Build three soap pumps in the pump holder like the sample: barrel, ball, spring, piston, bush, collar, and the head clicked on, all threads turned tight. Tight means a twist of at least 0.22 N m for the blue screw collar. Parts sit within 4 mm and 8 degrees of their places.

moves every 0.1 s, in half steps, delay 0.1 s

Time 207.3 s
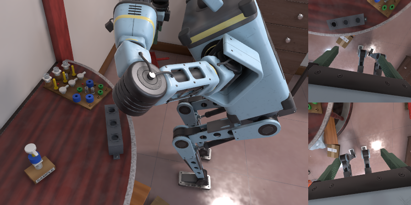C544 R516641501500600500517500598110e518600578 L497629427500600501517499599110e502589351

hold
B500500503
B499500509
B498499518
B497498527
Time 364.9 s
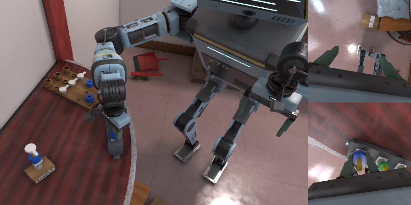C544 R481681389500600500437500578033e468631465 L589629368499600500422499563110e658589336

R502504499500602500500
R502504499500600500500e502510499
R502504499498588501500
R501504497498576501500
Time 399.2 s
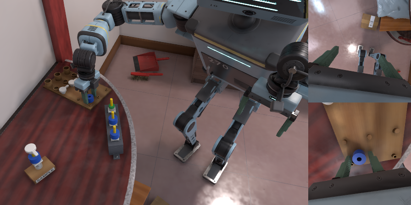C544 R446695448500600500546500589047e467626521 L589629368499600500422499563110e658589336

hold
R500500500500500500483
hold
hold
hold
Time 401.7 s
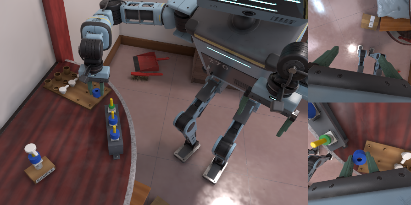C544 R457677438500600500400500493033e464623515 L589629368499600500422499563110e658590336

R518480484500402500500e496492484
R518480484500402500500e495490483
R518480484500402500500e495494483
R517480483500400500500e496498484
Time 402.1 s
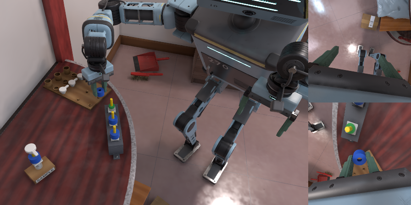C544 R461672434500600500433500426033e463622511 L589629368499600500422499563110e658589336

R517480483500400500500e496496480
R519482484500402500500e496496480
R518482484500402500500e497496482
R518480484500402500500e497496482
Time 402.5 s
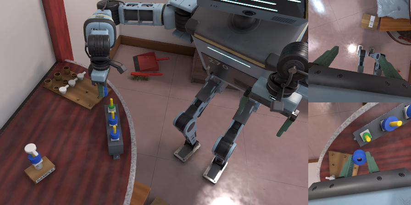C544 R465668431500600500503500400033e462621507 L589629368499600500422499563110e658590336

R518480484500402500500e496494480
R518482484500402500500
R518486484500402500500
R519494484500412500500
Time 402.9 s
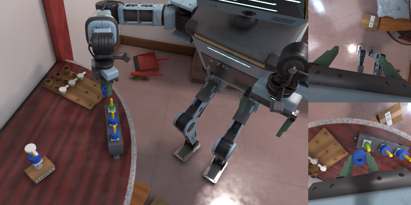C544 R468664428500600500563500423033e461620503 L589629368500600501422499563110e658590336

R521504481500446500500
R522512480500482500500
R515510488
R505504496500500500500
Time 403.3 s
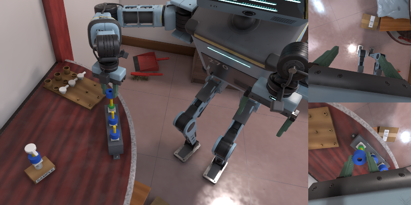C544 R473664423500600500594500465033e461622499 L589629368499600500422499563110e658590336

hold
hold
R498506501
R497510499
R497512499
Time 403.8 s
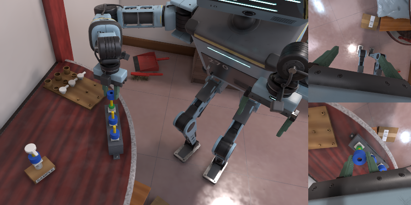C544 R474665423500600500594500465033e461622498 L589629368499600500422499563110e658590336

R500516500
R500526500
R500538500
R500544500e501508504
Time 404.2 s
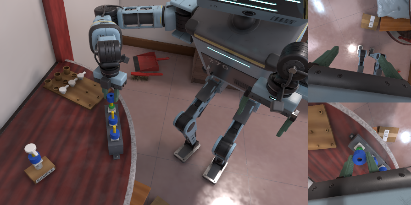C544 R474668422500600500594500465033e461624498 L589629368499600500422499563110e658590336

R500542500
R500530500
R501520502500504500500
R500510500500530500500
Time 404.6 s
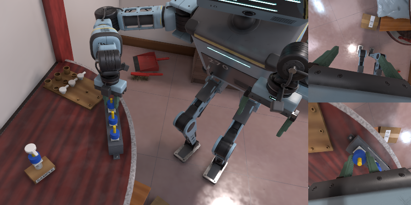C544 R473678422500600500594500465033e462626499 L589629368499600500422499563110e658590336

R500504500500558500500
R500504500500584500500
R500504500500600500500
R502504499500606500500e501504502
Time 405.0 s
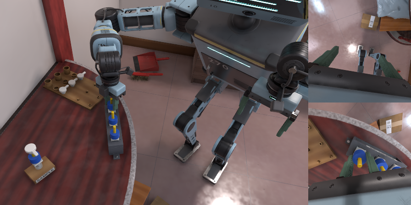C544 R473678423500600500572500431033e462627499 L589629368499600500422499563110e658590336

R502504499498608501500
R502504499498610501500
R502504499499610498500
R502504499499610498500e501504497
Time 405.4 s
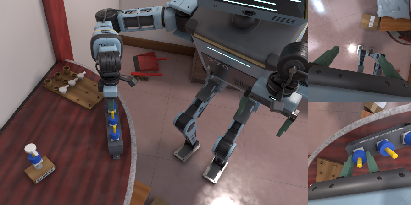C544 R473679423499600500510500400033e462629499 L589629368499600500422499563110e658590336

R502504499500608500500
R501504497498608501500
R501504497497610499500
R501504497497608499500e502504499
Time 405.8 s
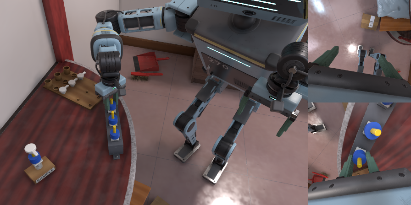C544 R473679423499600500433500426033e463630499 L589629368499600500422499563110e658589336

R501504497500608500500
R501504497498610501500
R501504497498610501500
R499504496497608499500e501506502
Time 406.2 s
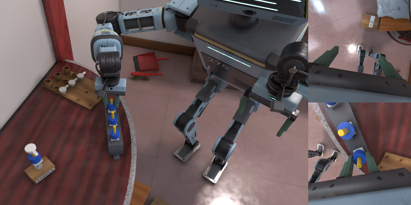C544 R473679423500600501400500499033e463631499 L589629368499600500422499563110e658589336

R499504496497608499500
R499504496498608501500
R501504497498610501500
R499504498498610501500e502506499
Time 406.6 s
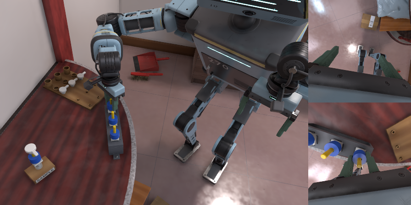C544 R473679423500600500438500579033e463633499 L589629368499600500422499563110e658590336

R499504498498608501500
R499504498498610501500
R499504498498606501500
R499504498498594501500e502506499
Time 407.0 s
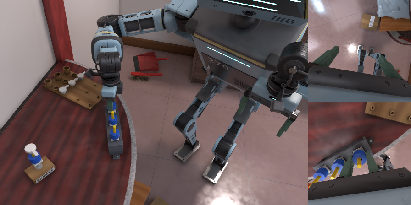C544 R474679423500600500516500599033e464635499 L589629368499600500422499563110e658590336

R499504498500570500510
R500502500500512500500
R500500500498456501500
R500496500498418501500
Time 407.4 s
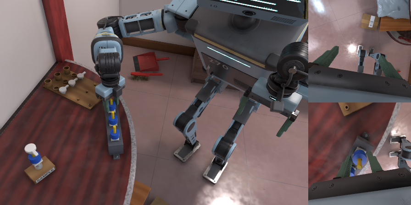C544 R473680422500600500560500580043e464636498 L589629368499600500422499563110e658590336

R500496500500400500500
R500498500503394501500e496486500
R500500500503392501500
R500498500500390500500
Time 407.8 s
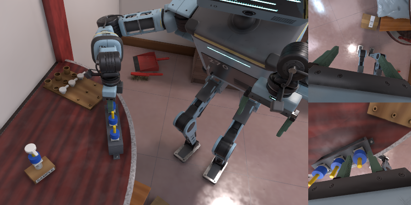C544 R473679422500600500490500599043e464634499 L589629368499600500422499563110e658590336

R500500500500392500500
R500500500500392500500
R500500500502392499500e497488499
R500500500503392501500
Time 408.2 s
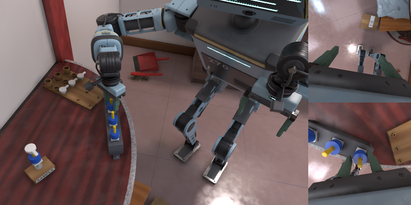C544 R474679422500600499419500559043e463633499 L589629368499600500422499563110e658590336

R500500500501392502500
R500500500500392500500
R500500500500392500500
R500500500500390500500e498490501
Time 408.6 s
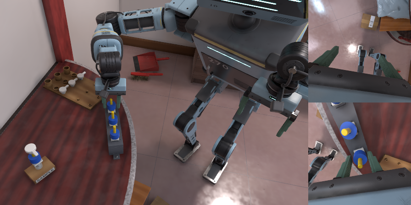C544 R473679423500600500402500481043e463631499 L589629368499600500422499563110e658589336

R500500500502392499500
R500500500502392499500
R500500500500392500500
R500500500501392502500e496490501
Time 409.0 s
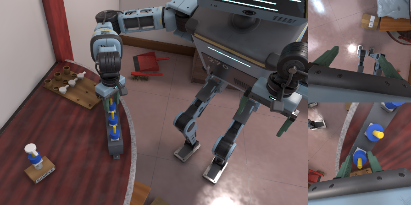C544 R474679422500600500448500414043e463630499 L589629368499600500422499563110e658589336

R500500500501392502500
R500500500500392500500
R500500500500392500500
R500500500500392500500
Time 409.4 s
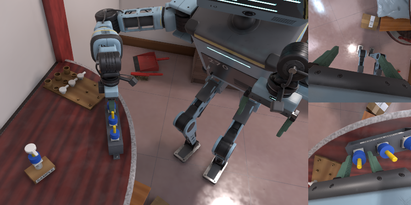C544 R473679422500600500518500402043e462628499 L589629368499600501422499563110e658590336

R500500500500396500500e499490503
R498500501500408500500
R498500501500426500500
R501502502502458499500
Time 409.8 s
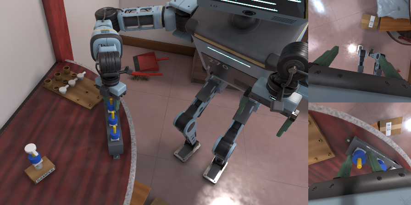C544 R473679422500600499587500451043e462627499 L589629368499600500422499563110e658589336

hold
R502500499500498500500
hold
R500500500500504500486
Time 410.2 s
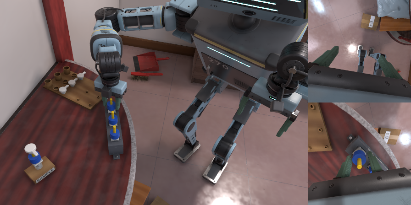C544 R474679423500600500595500468043e462627499 L589629368499600501422499563110e658589336

R500502500500528500500
R500502500500556500500
R500504500500578500500
R500504500500594500500e500502500
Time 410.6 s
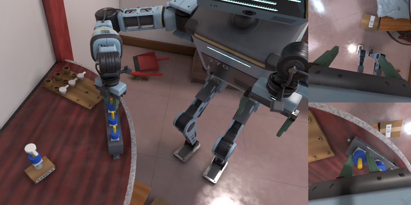C544 R473679423500600500582500442033e462627499 L589629368499600500422499563110e658589336

R500506500500602500495
R500506500500602500500
R500504500500600500500
R500504500500602500500
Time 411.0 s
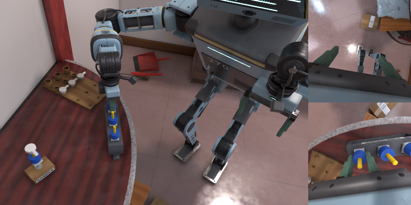C544 R473679423500600500520500402033e462628499 L589629368499600500422499563110e658590336

R500504500500602500500e500502500
R499504498498600501500
R499504498497602499500
R499504498497602499500
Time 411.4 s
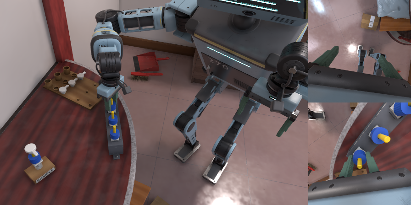C544 R473679423499600500446500416033e463629499 L589629368499600500422499563110e658590336

R499504498500602500500
R499504498500602500500e501504497
R501504497498602501500
R501504497498602501500
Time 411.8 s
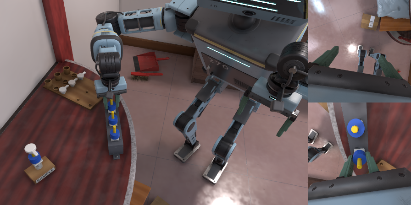C544 R473679423500600501403500477033e463631499 L589629368499600500422499563110e658590336

R501504497497600499500
R499504498497602499500e501504504
R499504498498602501500
R499504498498600501500
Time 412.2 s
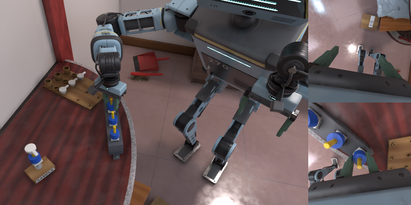C544 R473679423500600500415500552033e463632499 L589629368499600500422499563110e658589336

R501504497498600501500
R501504497498602501500e502506499
R499504498498602501500
R499504498497600499500
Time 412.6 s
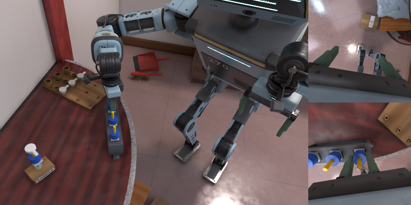C544 R473679423500600500475500597033e464634499 L589629368499600500422499563110e658589336

R499504498498602501500
R499504498498598501500e502506499
R499504498498586501500
R499504498498564501510
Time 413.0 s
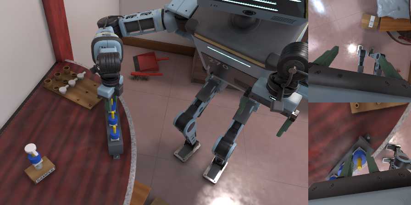C544 R473680423500600500547500588033e464636499 L589629368499600500422499563110e658589336

R499502498500510500500
R501500497500454500500
R502498499500418500500
R500498500500400500500e496486501
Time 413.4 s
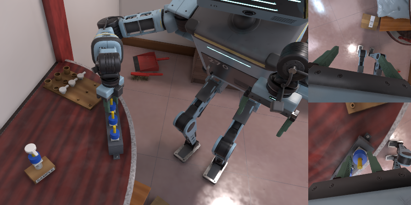C544 R474680422500600500541500591043e464636498 L589629368499600501422499563110e658589336

R498498501500394500500
R498498501500390500500
R500500500501392502500
R500500500501392502500
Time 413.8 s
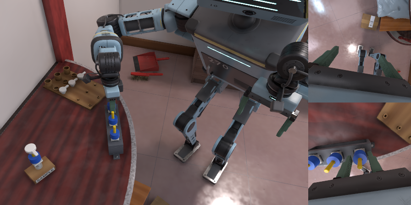C544 R473679423500600500461500592043e464634499 L589629368499600500422499563110e658589336

R500500500500392500500e496488501
R500500500502392499500
R500500500502392499500
R500500500500390500500
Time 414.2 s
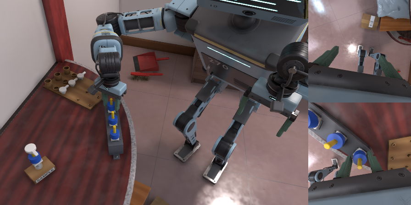C544 R473679422500600500406500534043e463632499 L589629368499600500422499563110e658590336

R500500500500390500500
R500500500501392502500e497488499
R500500500501392502500
R500500500500392500500
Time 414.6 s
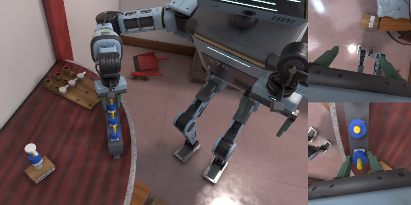C544 R473679422499600500411499454043e463631499 L589629368499600500422499563110e658589336

R500500500502392499500
R500500500500392500500
R500500500500392500500e498490501
R501500502501392502500
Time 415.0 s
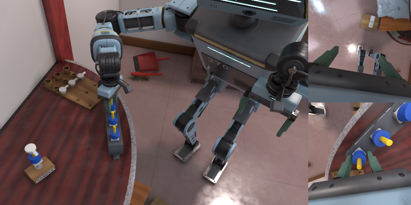C544 R473679422500600499474500403043e463630499 L589629368499600500422499563110e658589336

R500500500501392502500
R500500500500390500500
R500500500500392500500
R500500500500394500500e497490499
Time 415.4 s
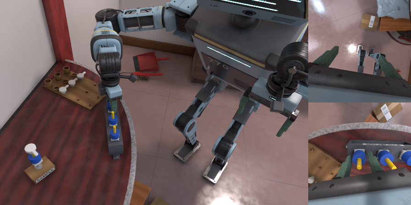C544 R474679422500600500545500411043e462628499 L589629368499600500422499563110e658589336

R500500500500408500500
R500500500500428500500
R500500500500458500500
hold
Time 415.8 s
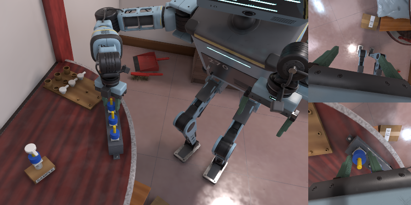C544 R473679422500600499592500460043e462627499 L589629368499600500422499563110e658590336

hold
hold
R500502500500530500486
R500504500500562500500
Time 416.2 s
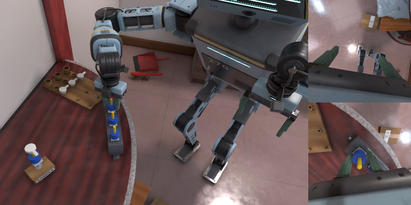C544 R473679422500600499593500463043e462627499 L589629368499600500422499563110e658590336

R500504500500586500500
R500502500500602500500e501502497
R500504500500608500500
R500504500500608500495
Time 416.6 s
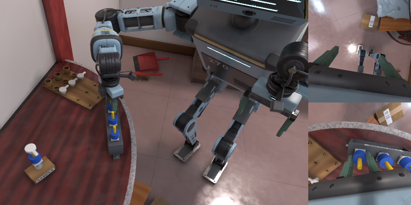C544 R473680423500600500557500418033e462628499 L589629368499600500422499563110e658590336

R502504499500608500500
R502504499500608500500e500504500
R502504499497608499500
R502502499497608499500
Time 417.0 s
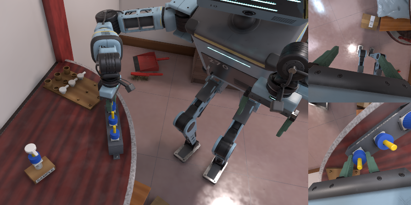C544 R473680423500600500478500402033e463629499 L589629368500600500422499563110e658590336

R501502497500608500500
R501502497500608500500e501504497
R501502497497610499500
R501502497497608499500
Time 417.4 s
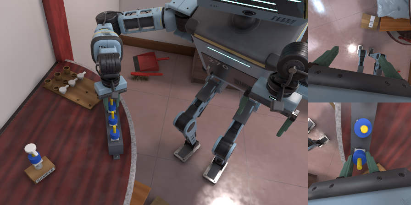C544 R473680423500600500409500459033e463631499 L589629368499600500422499563110e658589336

R501502497498608501500
R501502497498610501500e502506499
R499502498497608499500
R499502498497608499500
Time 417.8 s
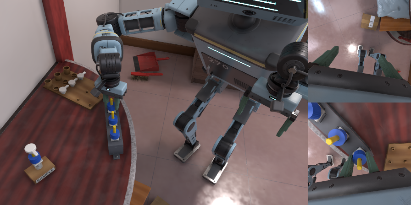C544 R474680423500600500408500540033e463632499 L589629368499600500422499563110e658589336

R499502498498610501500
R500502496498608501500e501506497
R500502496498608501500
R499502498498610501500
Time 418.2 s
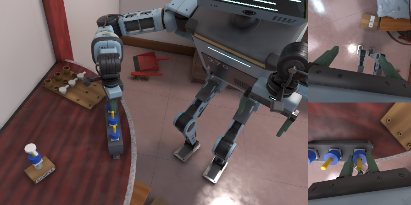C544 R473680423500600500467500595033e464634499 L589629368499600500422499563110e658589336

R499502498497608499500
R499502498498606501500e502506499
R499502498498594501500
R499502498498568501510
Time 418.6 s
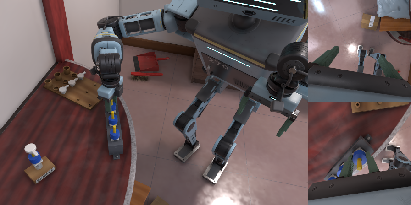C544 R473680423500600500538500593033e464636499 L589629368499600500422499563110e658589336

R499502498500512500500
R499500498500454500500
R500496500500416500500
R500496500500400500500e496486501
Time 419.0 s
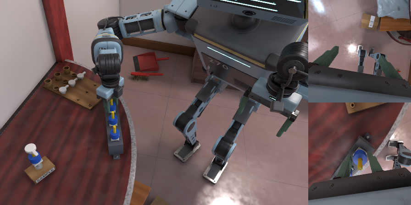C544 R473680422500600500541500591043e465637498 L589629368499600501422499563110e658589336

R500498500500394500500
R500500500501392502500
R501500502501392502500
R500500500500392500500
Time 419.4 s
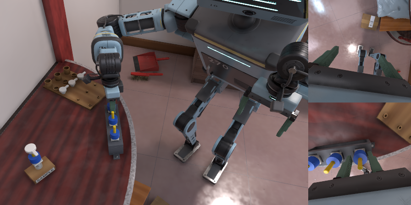C544 R473680422500600500472500596043e464635499 L589629368499600500422499563110e658589336

R500500500502390499500e496486500
R500500500502392499500
R500500500500392500500
R500500500500392500500
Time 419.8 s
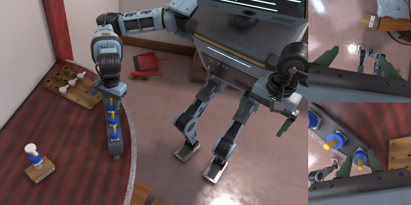C544 R473680422500600500406500534043e463632499 L589629368499600501422499563110e658590336

R500500500501392502500
R500500500501390502500
R500500500500392500500e497488499
R500500500502392499500
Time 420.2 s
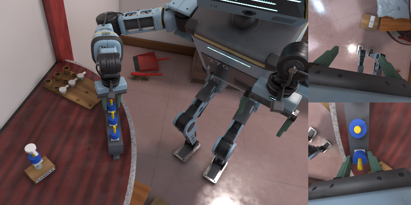C544 R474680422500600500411499454043e463632499 L589629368499600500422499563110e658589336

R500500500502392499500
R500500500500392500500
R500500500500392500500
R500500500501392502500e497488499
